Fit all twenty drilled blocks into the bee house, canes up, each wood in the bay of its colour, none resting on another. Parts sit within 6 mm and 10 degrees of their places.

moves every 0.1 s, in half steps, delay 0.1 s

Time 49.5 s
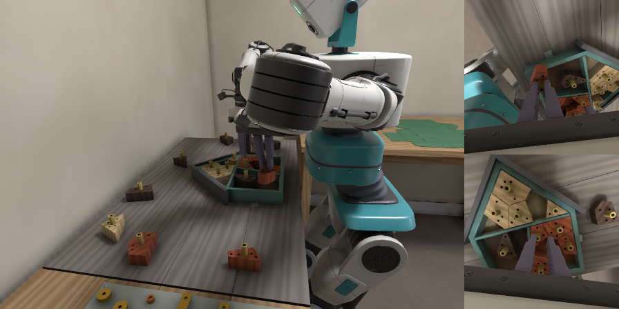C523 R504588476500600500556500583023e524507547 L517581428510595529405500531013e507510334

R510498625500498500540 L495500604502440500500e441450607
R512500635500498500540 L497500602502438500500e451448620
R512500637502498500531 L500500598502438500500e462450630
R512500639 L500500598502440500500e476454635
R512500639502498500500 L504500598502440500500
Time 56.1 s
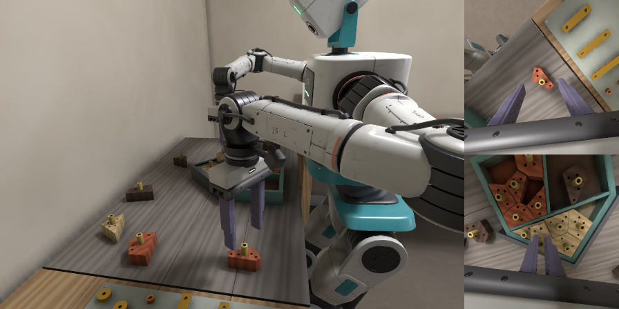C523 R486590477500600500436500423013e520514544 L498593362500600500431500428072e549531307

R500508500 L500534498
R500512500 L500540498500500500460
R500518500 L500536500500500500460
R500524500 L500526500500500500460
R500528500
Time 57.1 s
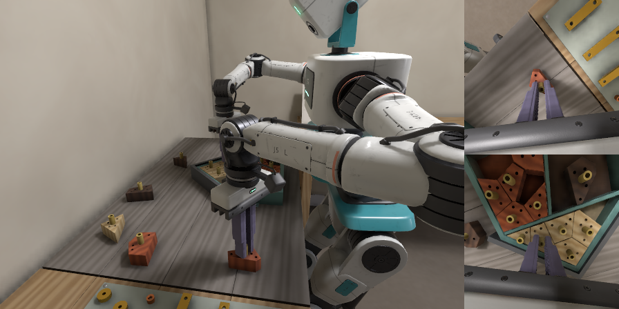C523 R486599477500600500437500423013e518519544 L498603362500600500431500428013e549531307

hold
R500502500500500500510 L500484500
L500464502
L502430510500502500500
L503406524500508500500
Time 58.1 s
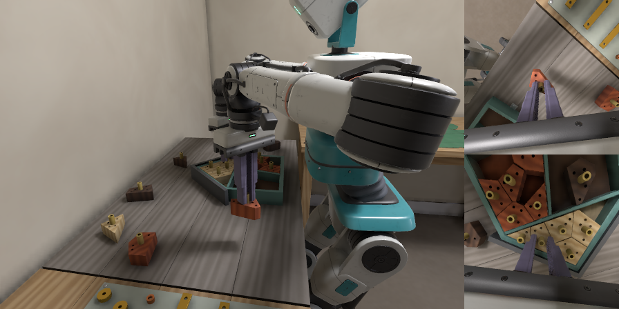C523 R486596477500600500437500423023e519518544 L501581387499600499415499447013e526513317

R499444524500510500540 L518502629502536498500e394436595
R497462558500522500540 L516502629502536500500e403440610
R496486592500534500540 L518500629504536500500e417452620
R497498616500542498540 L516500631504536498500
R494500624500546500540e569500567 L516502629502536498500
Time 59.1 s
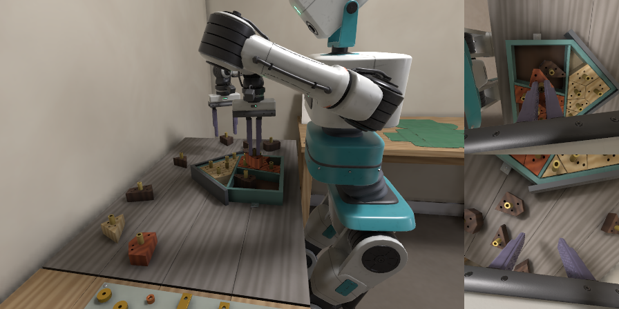C523 R484588531500600499402500483072e548517570 L511582456501600498401501512013e493498385

R494506624502546500500 L510514589504524500500
R495514618502544500500 L506528554504514500500
R495518608502542500500 L501538524502506500500
R497516576502530500500 L498532506
R498510542502516500500 L498518500
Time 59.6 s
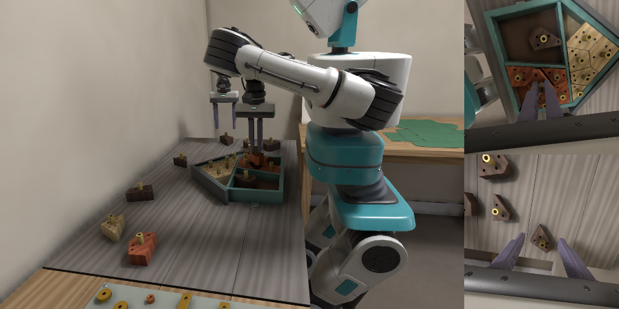C523 R483592560500600500402500521072e557521575 L513589469501600499403501524013e492503399

R499504518 L498508498
hold
R500500500500500500500 L500500500
hold
R500502498
R498510500 L500502502
R498522500e494496498 L500506502
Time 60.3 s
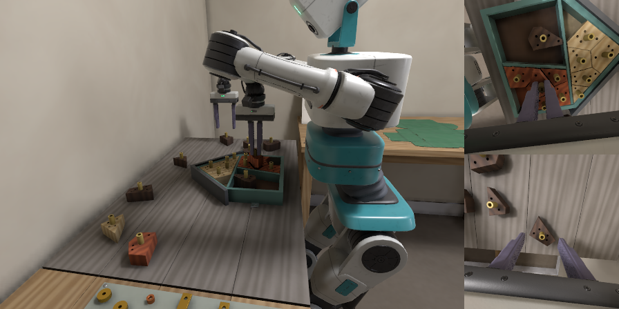C523 R483592562500600500403500524072e557522575 L513590468500600500403501524013e492504399

R498536500e498504500 L500510500
R500540500500500500460e498508500 L500512500
R502536502500500500460e498510500 L500518502
R498524500500500500460 L500524500
R498512500 L500526500e500506506
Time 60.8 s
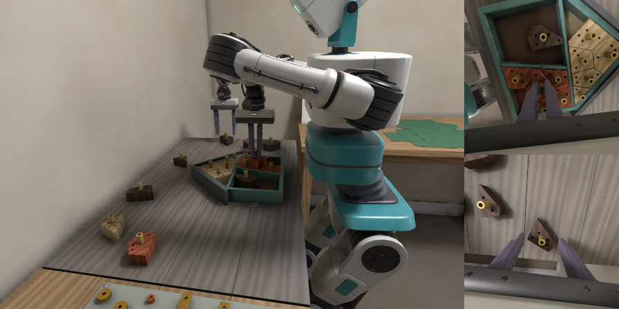C523 R483601562500600500403500524072e556523575 L513593469500600500403501524013e491506400

L500528500
R502500500500500500460 L500524500
R500500500500500500468 L500518500
R500500500 L500510500
hold
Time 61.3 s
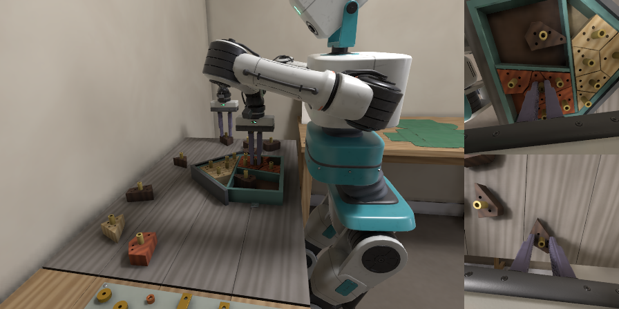C523 R483602562500600500403500524014e556523575 L513600469500600500403501524013e491508401

hold
hold
hold
R500486500 L500502500500500500510
R500464498
R502428492500496500500
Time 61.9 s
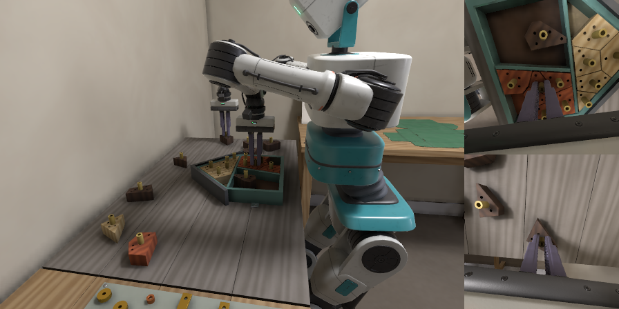C523 R483599562500600500403500524013e556523575 L513600469500600500403500524013e491508401

R507404482500488500500
R518416457500470500500
R531448429500452500500 L500496500
R538476412500442498500 L500484500
R540492402500436498500e498488498 L498466500
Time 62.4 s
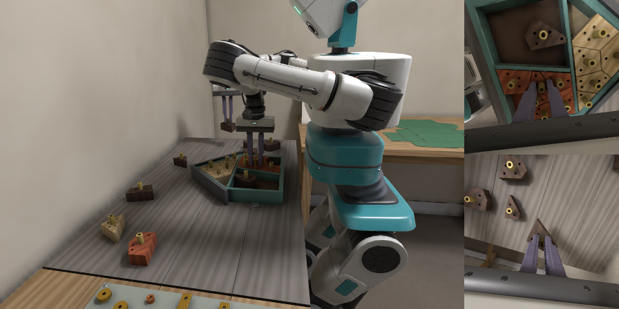C523 R489581548500600501400500491013e559518575 L513599469500600500403500524023e491508400

R541500396498434498500e490490496 L492448494500502500500
R539500394498436500500e480490491 L479440487498506502540
R539502390498436498500e469490487 L449460470496512502540
R539502388498434498500e459486480 L418484452492520502540
R537500384498434498500 L398498443490524504540
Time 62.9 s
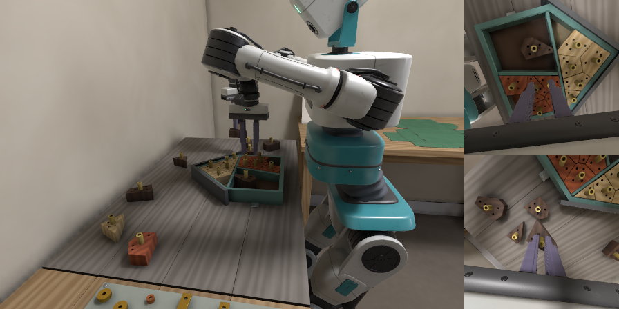C523 R500582519500600501425500434013e552515572 L502588462499600497405500533052e491503392

R537498382498436500500 L392500443490526504520
R537500380498436500500 L390500445492528506500e496506462
R536500377498436500500 L390500449492528506500e497504472
R536500373498436498500 L390500455490526506500e497510482
R536500369498436498500 L392500459492526508500e496510490
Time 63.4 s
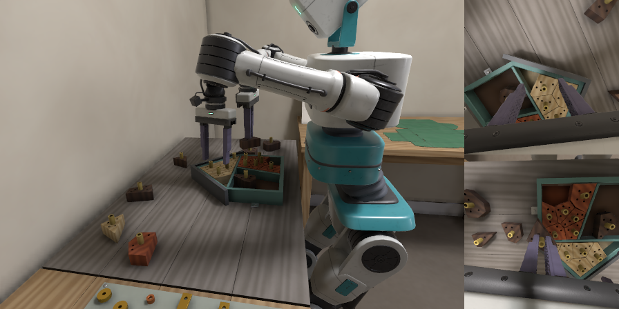C523 R510581485500600501477501403013e531509557 L472588448494599489416501555072e489507383

R536500367498436500500 L392500463492528508500e498508496
R534500363498436500500 L391498467492528510500
R532500361498436500500 L393498473492528510500
R532500361498436500500e448496362 L393500477494528510500
R528506375498444500500e466498374 L393502481494528510500
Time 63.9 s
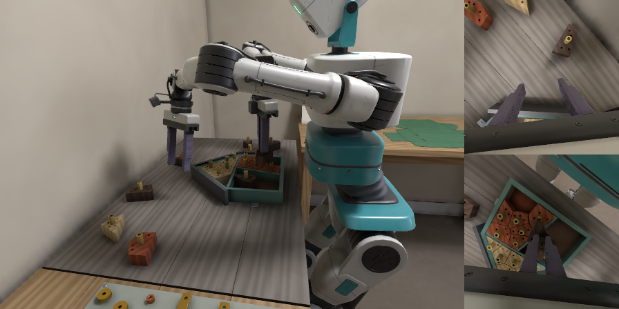C523 R520582449500600501538501407013e511507522 L442588439484598485433501575072e488511384

R521512399498456500500 L395506485494528510500
R511526438496474500500 L398512493496526510500
R503536474496490500500 L406518498496524510500
R498530494498498500500 L434514503498518508500
R498520500 L464508504500510506500
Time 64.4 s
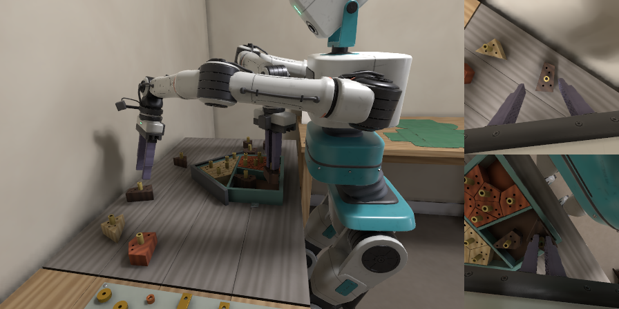C523 R523588434501600500557500418013e508511507 L418591436475596485451501587072e487519394

L486502503
R500502500 L496500502500502504500
R500500500 Le500492500
L500500502500500500500
hold
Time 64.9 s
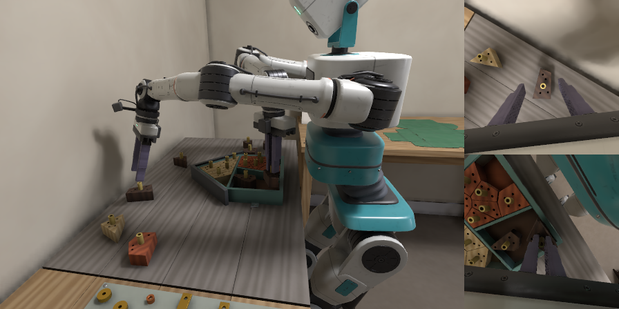C523 R523590434500600500557500418013e508512507 L416591437473595485453500588072e488519395

hold
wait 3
L500502502
hold
L500500502
hold
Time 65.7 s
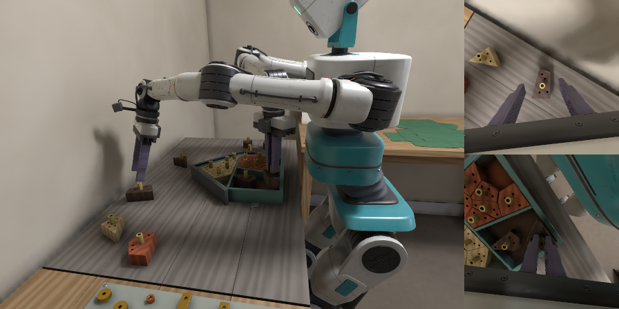C523 R523589434500600500557500418013e508511507 L416591437473595485453500588072e488519395

hold
R500502500 L500510500
R500504500 L498524500
R500508498 L498536500
R500512500 L498542500500500500460
R500518500 L500538500500500500460
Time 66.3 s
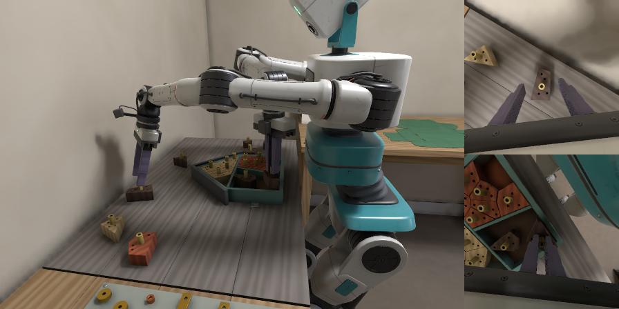C523 R523591434500600500557500418013e508512506 L415598437473595485453500588072e487523396

R502524500 L500526500500500500460
R502528498 L500514500
R502530498 L500504500
R500524498 L500500500500500500460
R500518498 L500500500500500500468
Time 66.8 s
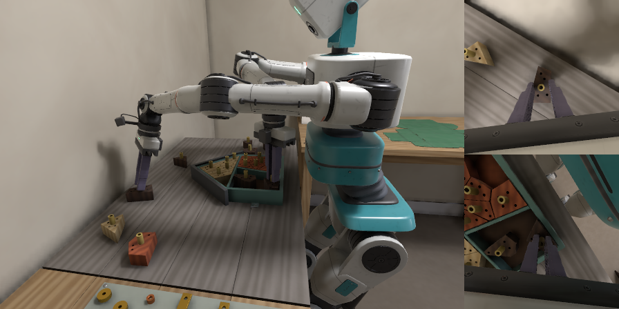C523 R523598433500600500557500418013e507516505 L415602437473595485453500588032e487525396

hold
R500502500
hold
hold
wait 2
R500500500500500500510 L500484500
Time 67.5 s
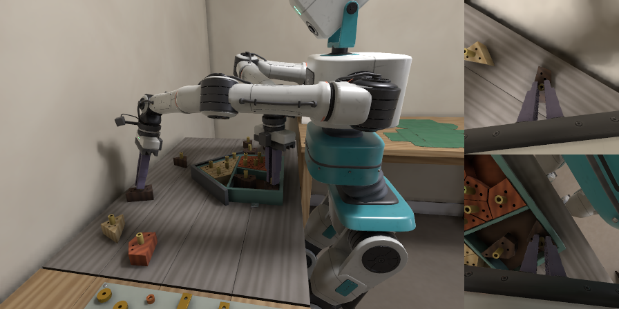C523 R523600433500600500557500418013e507517505 L415602437473595485453500588013e487525396

L500464500
L506428502500494500500e506456496
L516404503500486500500e508442500
L538414506500468500500
R500498500 L562446509500450500500
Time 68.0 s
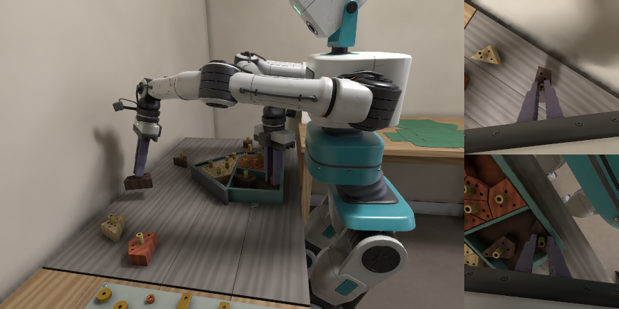C523 R523600433500600500557500418023e507516505 L418585438474595484446500584013e488514395

R500484500 L574476511498436500500
R500468502 L580492512500430498500
R498452510500502500500 L583500514500430498500e507486518
R493444522500506500540 L585500516500430500500
R486462555500518500540 L585500516500428500500
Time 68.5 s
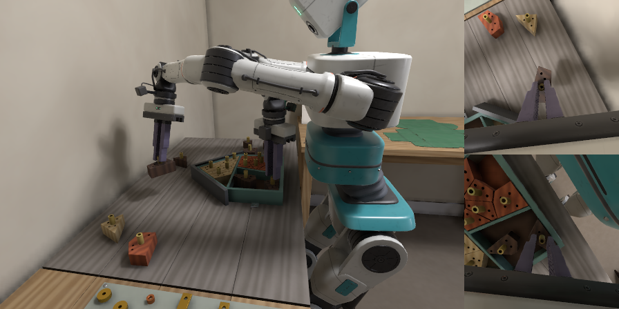C523 R523591435500600500556500417023e508512509 L439581441488595471407500538013e490510399

R480486591500528500540 L583500516500428498500
R479498611500534500540 L583502518500428498500
R481502619502536500540e543494620 L585502520500428498500e500494498
R487502620502538500529e555496619 L583500518500430498500e500490492
R495500620502538500500e567502617 L583498518500428500500e499492484
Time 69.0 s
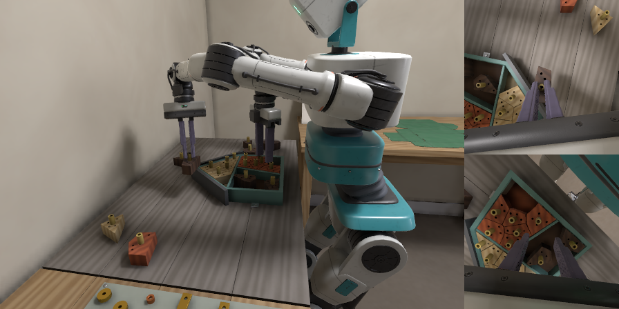C523 R518588461500600499531500405072e518510539 L462581446508595470404500472013e490508399

R501500620502536498500e579508612 L583500520500428500500e499492478
R505500616502536498500e589512604 L583500522500428498500e499490474
R511500617502538500500e602514597 L581500522502428498500e497490470
R517500617502538500500e612518587 L581498524502428498500e500486466
R525500615502538500500 L581498524500428498500e502484466
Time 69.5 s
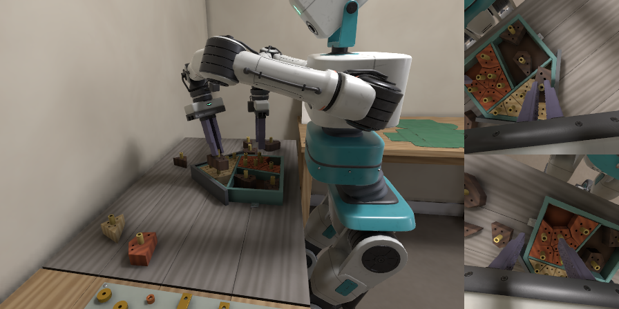C523 R519588494500600499495499400072e545514568 L485581451525595482442500418013e490505391

R529500613502538500500 L577500523500430500500e504482466
R537504614502536498500 L567506521500438500500e505482470
R541506612502536498500 L553514516500450498500
R545514608504536500500 L532526509500470498500
R546518598504532500500 L512536503500488500500
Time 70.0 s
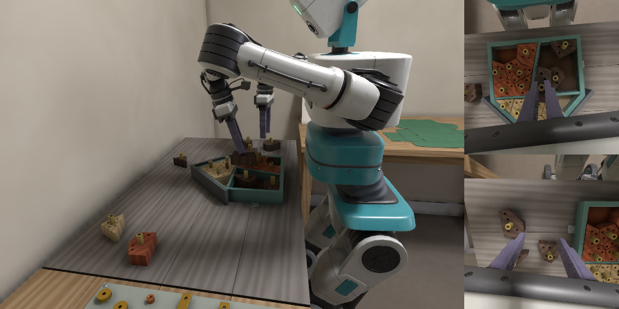C523 R529589524500600499461499408072e585526580 L503583456531595498494499400013e491502385

R535516570502524498500 L502532500
R518510541502514498500 L500518502
R507504518 L500508500
hold
L498500500
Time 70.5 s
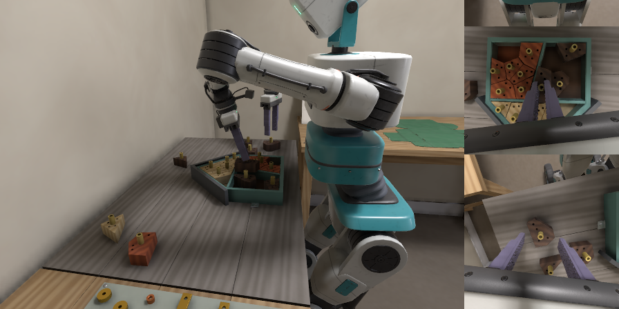C523 R536592537500600500447500415072e598531578 L504589456531595499497499400013e490504385

hold
R500502500 L500500500
R500512500 L500502500
R500522500 L500506502
R500534500 L500510502
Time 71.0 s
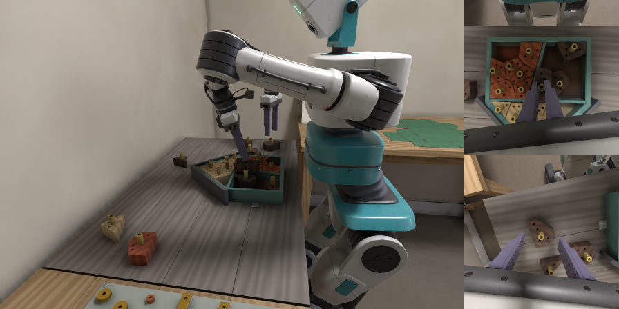C523 R536594537500600500447500415072e598531578 L503589457531595499497500400013e490505386

R500542502500500500460 L500512500
R500536502500500500460 L500516500
R500526500500500500460 L500522500
L500528500
R500504500 L500530500e498508502
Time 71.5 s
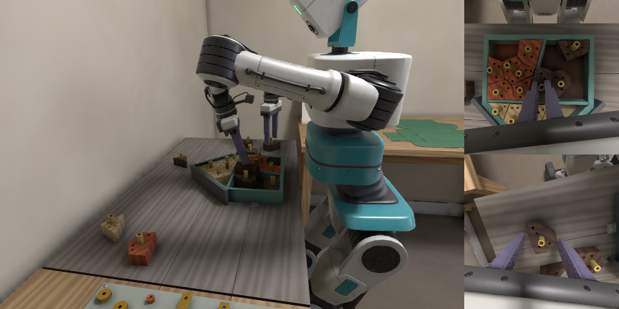C523 R536603537501600500447500415072e598531578 L504594457531595498497499400013e489508386

L500526500
R500500500500500500460 L500518500
R500500500500500500468 L500510500
hold
hold
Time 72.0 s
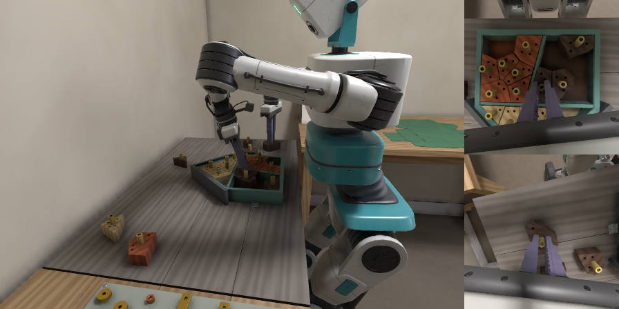C523 R536603537500600500447500415013e598531578 L504599457531595499497500400013e489509387

L500500500
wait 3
R500484500 L500500500500500500510
R500464500
R496430496
R493404488500502500500
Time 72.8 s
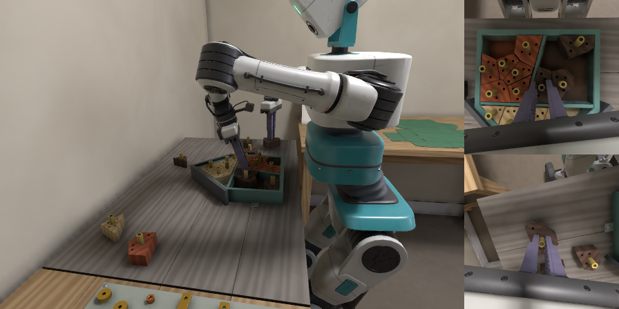C523 R536594537500600500447500415013e598530578 L504599457531595499497500400023e489509387

R483418471500506500500
R472448455500508500500 L500498500
R465476440500510500500 L500486500
R465492430500510500500 L498468500
R469500425498510500500e404462488 L490452502502502502500
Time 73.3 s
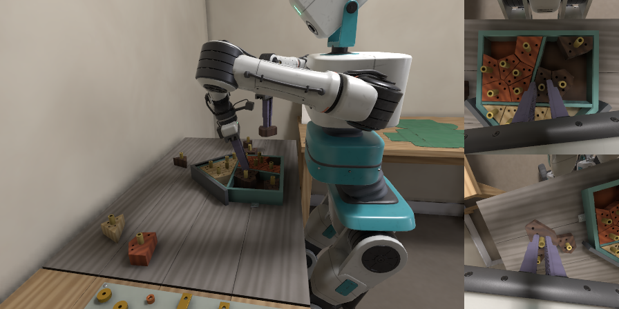C523 R528582524500600501441501419013e577523579 L503595457531595499497500400023e489508387

R474500421498510500500 L476444503502508508540
R476498419498510502500 L443462511501522518540
R478500415498510502500 L409488522503536528540e506486534
R480502411498512500500 L388500537506544534537e506494540
R482500405498512500500 L380500549510546537500e504502538
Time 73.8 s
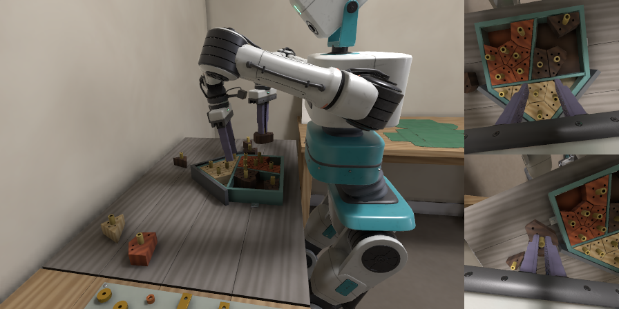C523 R522582501500600501433500426013e549513570 L485588462511599497472500404072e491503392

R486498401498510500500 L379502561514548537500e502510534
R489498397498510500500 L381502575518548537500e501516532
R493500394498510500500 L384502587522548535500e497530532
R495500390498510502500 L387504599527548533500e494544534
R497500386500510502500 L393512605527546531500e498554540
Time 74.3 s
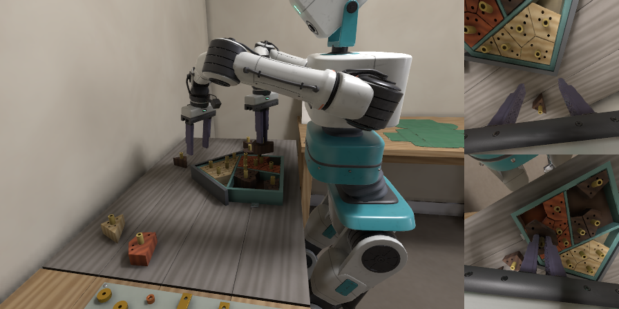C523 R519582472500600501426501432013e524506547 L453588483482597517433501426072e491510402

R499500384498510500500 L405516604527542527500e502560544
R503504394498508500500 L434514577521530519500
R504512414498508502500 L462508546514518511500
R502526448 L483502523
R501536480
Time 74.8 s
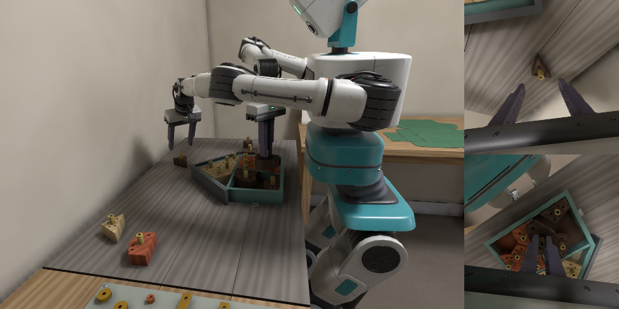C523 R520585448500600501421500438013e512505521 L438591500476590536417500444072e492521411

R498530496498500500500 L500500504502500502500
R498518500
R500508500 L500500498
hold
hold
